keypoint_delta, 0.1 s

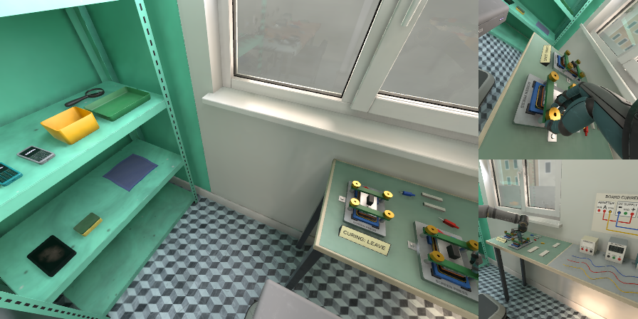R 602 533 131, 0 100 0, -58 0 82, 20, tips 12 21 104, 18 53 106, 4 54 105. Base. Head 26 45. Camera 592, 0 71 70, 100 0 0

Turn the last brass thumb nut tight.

R500499500477500510523500492t502514497i499489497m500496499 B500500500 E499500
